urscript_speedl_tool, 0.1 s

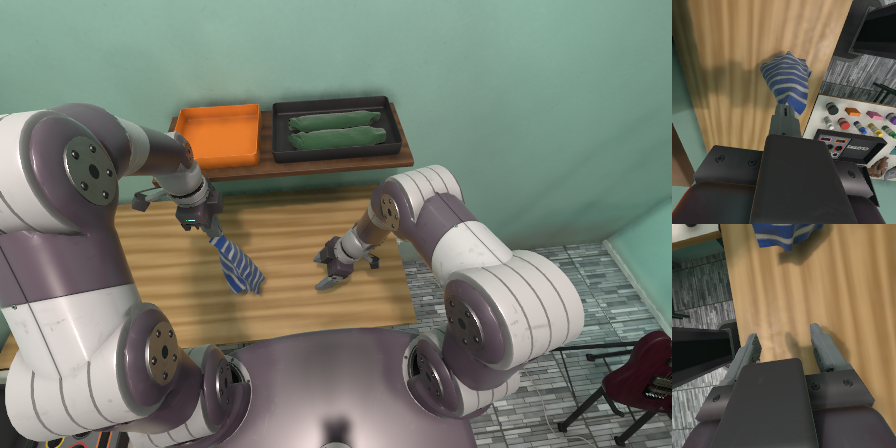R -43 750 340, -53 84 -5, -10 0 100, 72. L -272 553 353, 0 100 -1, 10 -1 -99, 1. Base. Head -6 56. Camera 1644, 0 83 56, 100 0 0

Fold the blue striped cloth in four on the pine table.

speedl(in_tool([0.039, -0.014, 0.075, -0.02, 0.66, -0.02]), a=5) # right
rq_move(49) # right
speedl(in_tool([0.000, 0.000, 0.000, 0.00, 0.00, 0.00]), a=5) # left
rq_move(255) # left
set_base([0.000, 0.000, 0.00])
set_head([0.00, 0.00])
